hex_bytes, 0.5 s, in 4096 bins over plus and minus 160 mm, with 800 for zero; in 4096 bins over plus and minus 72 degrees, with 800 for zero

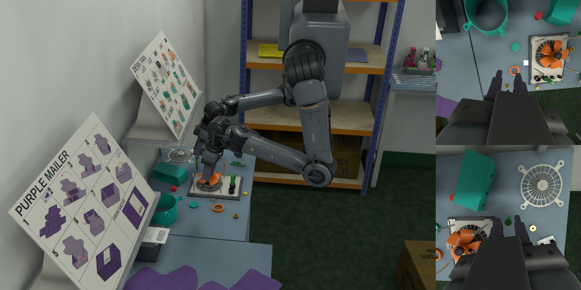R -96 1040 1703, -37 93 0, -2 0 100, 27. L -40 949 1384, -20 98 8, 39 0 92, 28. Base. Camera 1134, 0 51 86, 100 0 0

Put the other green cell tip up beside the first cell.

7E47FC83A800800800B57800800800800800800B4B800800800
